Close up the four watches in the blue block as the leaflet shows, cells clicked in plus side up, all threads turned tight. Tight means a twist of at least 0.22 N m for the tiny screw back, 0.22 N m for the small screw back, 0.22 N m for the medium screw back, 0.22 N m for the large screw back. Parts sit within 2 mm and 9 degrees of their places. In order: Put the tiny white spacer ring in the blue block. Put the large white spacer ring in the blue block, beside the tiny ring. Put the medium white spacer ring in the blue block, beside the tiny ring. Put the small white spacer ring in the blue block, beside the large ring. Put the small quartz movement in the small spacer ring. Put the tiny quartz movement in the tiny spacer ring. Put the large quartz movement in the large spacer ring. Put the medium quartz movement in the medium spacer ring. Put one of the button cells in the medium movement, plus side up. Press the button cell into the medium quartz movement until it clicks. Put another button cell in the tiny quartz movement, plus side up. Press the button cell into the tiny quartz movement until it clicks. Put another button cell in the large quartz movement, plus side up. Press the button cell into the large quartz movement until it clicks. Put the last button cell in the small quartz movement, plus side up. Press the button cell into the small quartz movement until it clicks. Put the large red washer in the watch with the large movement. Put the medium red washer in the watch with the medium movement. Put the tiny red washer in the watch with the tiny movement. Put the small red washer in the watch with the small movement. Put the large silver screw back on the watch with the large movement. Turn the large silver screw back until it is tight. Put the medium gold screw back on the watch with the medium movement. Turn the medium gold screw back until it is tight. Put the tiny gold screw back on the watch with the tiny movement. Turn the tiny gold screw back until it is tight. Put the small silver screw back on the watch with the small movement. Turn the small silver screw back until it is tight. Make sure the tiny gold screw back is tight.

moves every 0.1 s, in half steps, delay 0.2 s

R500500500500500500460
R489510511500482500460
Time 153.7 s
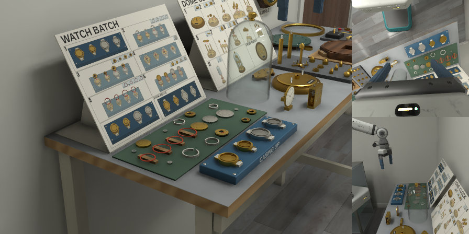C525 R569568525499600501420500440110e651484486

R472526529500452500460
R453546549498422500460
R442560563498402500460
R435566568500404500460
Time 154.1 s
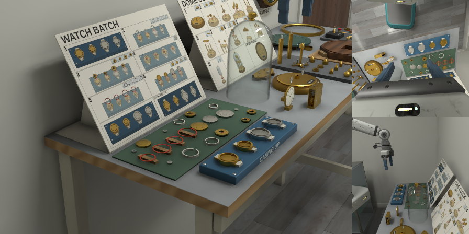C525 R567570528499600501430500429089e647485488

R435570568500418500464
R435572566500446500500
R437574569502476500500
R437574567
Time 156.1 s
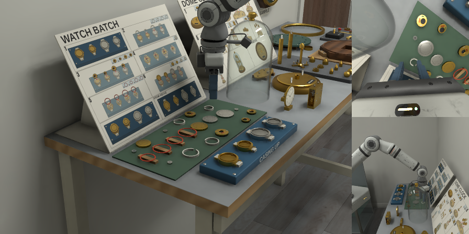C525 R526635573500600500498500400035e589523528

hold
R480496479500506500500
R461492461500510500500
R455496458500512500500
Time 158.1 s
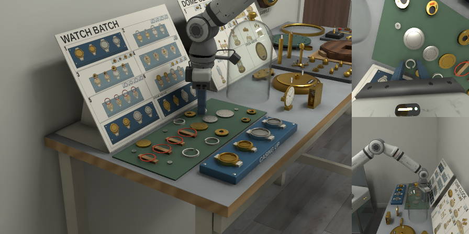C525 R518643565500600500489500401035e582529526

hold
R502500500500500500492
R502500500500500500492
hold
R500500500500500500492
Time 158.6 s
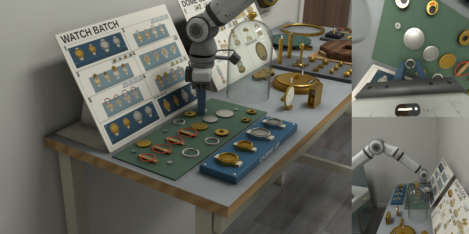C525 R518643565500600500489500401027e582529526

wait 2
R500486498
R501472496500504500500
R507460479500528500500
R516458456500554500500
R525460427500578498500
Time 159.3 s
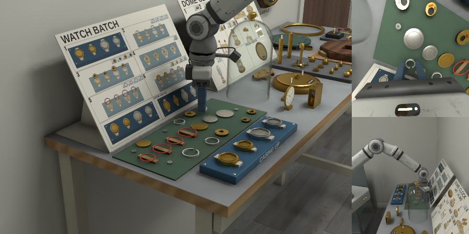C525 R518641565500600500488500401026e583528526

R532466405500592498500
R535476396500598498500
R536484394500598500500
R538490392500598500500
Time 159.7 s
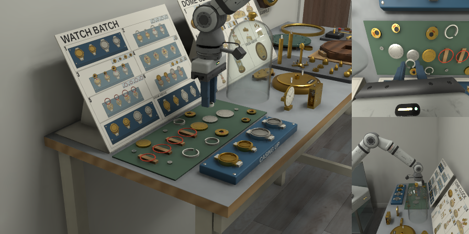C525 R522633551500600500441500419026e588517517

R538492392500598500500
R538496392500600498500
R536498394498600498500
R533502401500596500500
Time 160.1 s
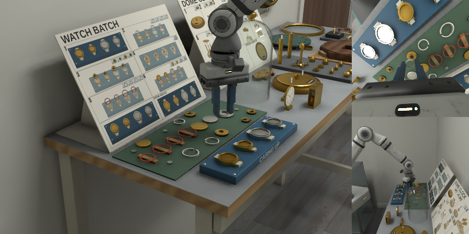C525 R529630529500600501403500477026e594508505

R529504413500590500500
R522508434500578500500
R516508456500564500500
R509506477500538500500
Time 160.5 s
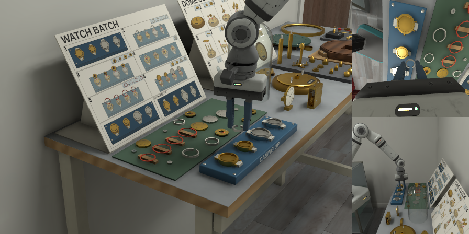C525 R536630508500600501410500543026e597503495

hold
hold
hold
hold
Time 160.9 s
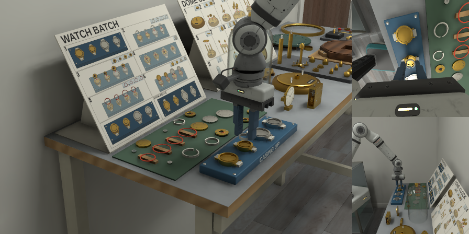C525 R538632502500600500427500568026e598502492

R500510500
R502522500
R502522500
R500512502
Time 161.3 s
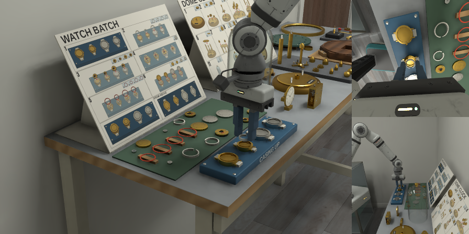C525 R538633502500600500427500568026e597502492

R500506500
R500504500
R500504500
hold
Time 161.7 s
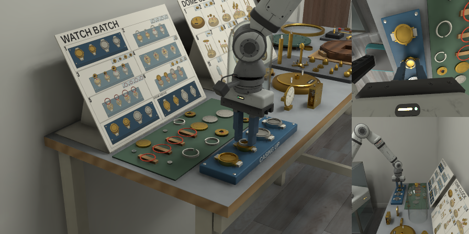C525 R538636502500600500427500568026e595504493

hold
R498500500500500500510
R498500500500500500508
hold
hold
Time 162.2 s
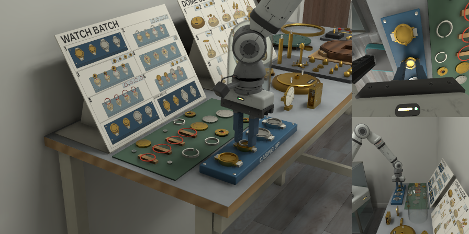C525 R538636502500600500427500568026e595504493

hold
hold
R502486500
R496476499500496500512
R472474500500476500500
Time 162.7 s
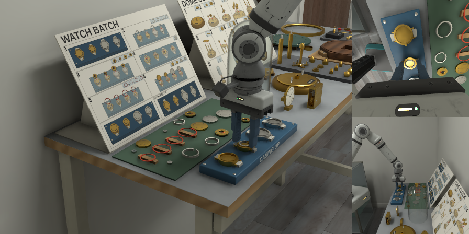C525 R538636502500600500427500568034e595504493

R441480503498454500500
R409494504498434500500
R395506505500422500500
R397522505500418500500
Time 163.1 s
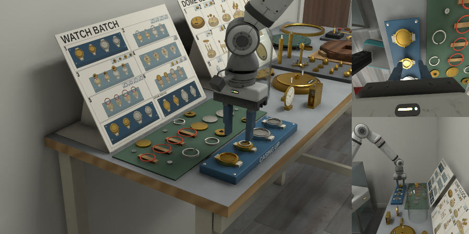C525 R532631502500600500416500555046e595504493

R411530503500422502500
R439534502498432502500
R466530502500446502500
R484520502500470502500
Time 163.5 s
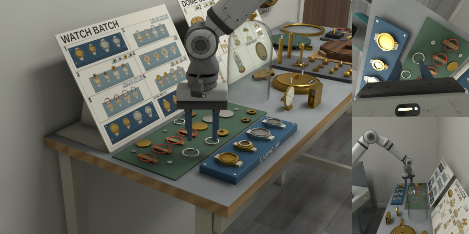C525 R512635504501600500400501502046e582516493

hold
R500500500500498500500
hold
hold
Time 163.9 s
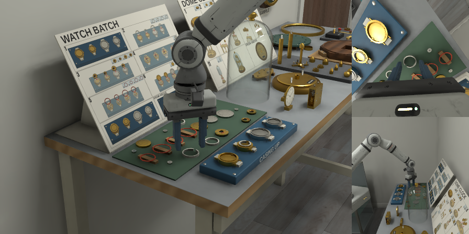C525 R507639504500600500403500477046e578521494

R502508500
R504518501
R502520500
R500514500
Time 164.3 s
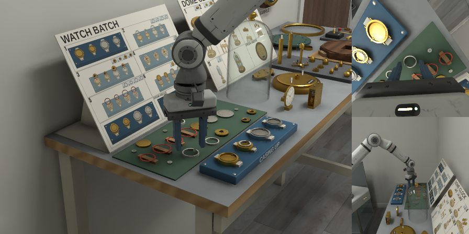C525 R507640504500600500403500476046e577521494

R500506500
hold
hold
R500500500500500500492
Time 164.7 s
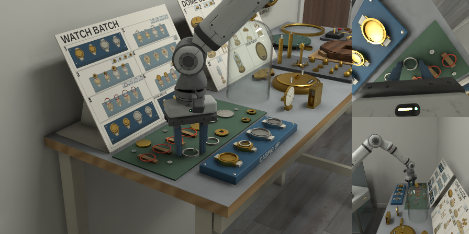C525 R507643504500600500403500476046e576523494

hold
hold
R500498500500500500492
hold
hold
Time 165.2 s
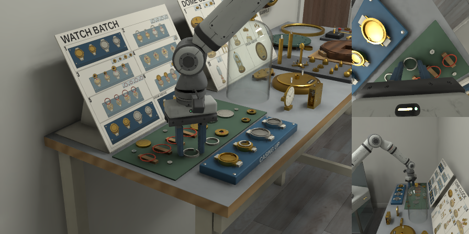C525 R507643504500600500403500476039e576523494

R500500500500500500492
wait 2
R500488500
R504474501
R516462504
R533458510500502500500
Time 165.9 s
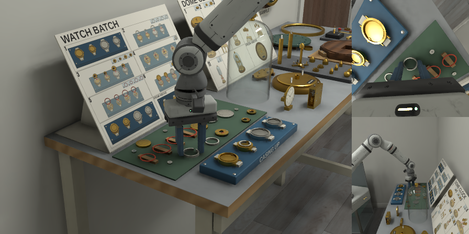C525 R507643504500600500403500476038e576522494

R556460519
R575466526500504500500
R585476529
R589484529500504498500
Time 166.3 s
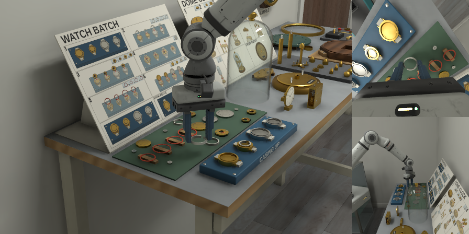C525 R512635505500600500403500477038e583515495

R589492529
R589496529500502500500
R583500527500504500500
R574504524
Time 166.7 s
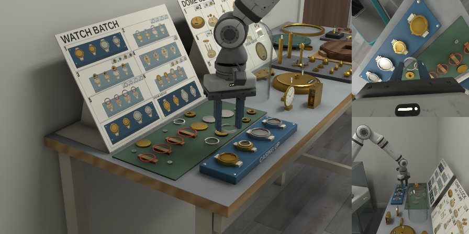C525 R532631512500600500402500480038e595505497

R554508517500502498500
R537508513
R517506506
R506502503
